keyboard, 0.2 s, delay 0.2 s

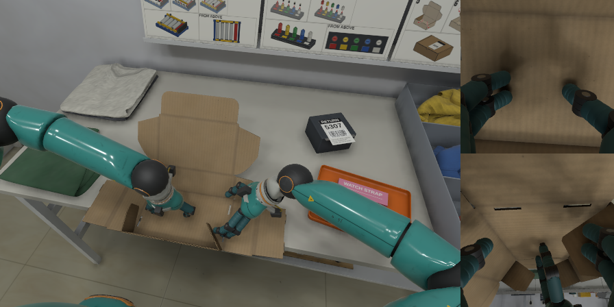R -16 628 338, -62 77 12, -18 1 -98, 95, tips 0 -56 146, 12 55 147, -12 56 146. L -161 656 355, 0 98 21, 98 4 -19, 53, tips 0 35 145, 12 -36 147, -12 -35 146. Base. Camera 1477, 0 76 65, 100 1 0

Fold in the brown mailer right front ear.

R> d35 r4 s6 x1 L> z12 thumb 0 1 1
